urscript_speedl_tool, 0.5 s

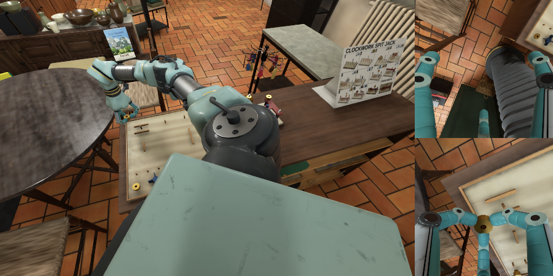R -368 576 544, 0 100 0, 81 0 -59, 21, tips 0 -20 131, 16 9 132, -16 9 132. L -454 278 21, 0 100 0, 32 0 95, 142, tips 0 82 147, 71 -41 147, -71 -41 147. Base. Head -71 53. Camera 653, 0 80 60, 100 0 0

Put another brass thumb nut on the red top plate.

speedl(in_tool([0.128, 0.163, -0.028, 0.00, -0.01, -0.49]), a=5) # right
rq_move(243) # right
set_thumb([0.000, 0.003, -0.001]) # right
set_index([-0.004, -0.003, -0.003]) # right
set_middle([0.005, -0.004, -0.002]) # right
speedl(in_tool([-0.001, 0.001, 0.000, 0.00, 0.00, 0.00]), a=5) # left
rq_move(0) # left
set_thumb([0.000, 0.000, 0.000]) # left
set_index([0.000, 0.000, 0.000]) # left
set_middle([0.000, 0.000, 0.000]) # left
set_base([0.000, 0.000, 0.000])
set_head([0.00, 0.00])
